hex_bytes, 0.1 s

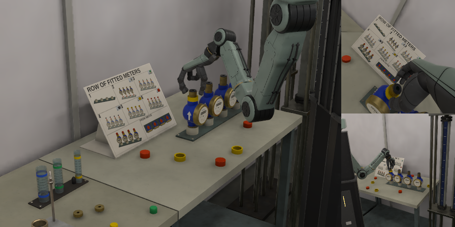R 95 738 2145, 0 100 1, -90 0 43, 52, tips 20 21 149, 31 91 150, 8 92 150, -14 49 80. Base. Camera 941, 0 37 93, 100 0 0

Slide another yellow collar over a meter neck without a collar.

8518297257FB7FC7AE8777FE7E980080081680080180C801800800800800800800
